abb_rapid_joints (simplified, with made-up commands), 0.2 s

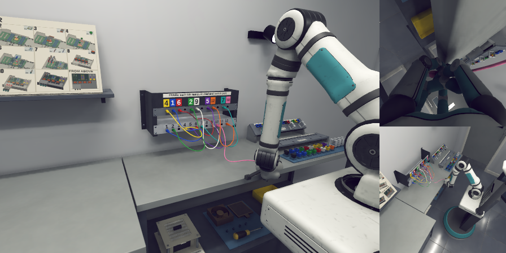R joints 2 40 138 54 -52 9, 489 -173 863, 47 -65 -60, 18 -59 78, 0, tips 0 0 136, -14 4 115, 5 9 141, -7 10 143, 21 7 89. Torso joints 703. Base. Camera -106 509 1308, 88 -40 -27, -41 -91 2
MoveAbsJ [1.9,39.6,138.1,53.7,-51.7,9.2], v10, fine, tool0;
g_MoveTo 0.0;
Set_thumb [0.0,0.0,135.5];
Set_index [-14.2,4.2,114.8];
Set_middle [4.7,9.1,141.3];
Set_ring [-6.7,10.3,142.7];
Set_little [20.7,7.2,89.3];
Set_torso [702.9];
Set_base [0.0,0.0,0.0];

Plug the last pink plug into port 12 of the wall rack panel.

g_MoveTo 3.8;
Set_thumb [0.0,22.0,111.5];
Set_index [-18.9,6.3,107.1];
Set_middle [-2.8,-4.6,130.1];
Set_ring [2.0,-2.4,132.7];
Set_little [20.0,6.0,92.7];
Set_base [0.0,0.1,0.0];
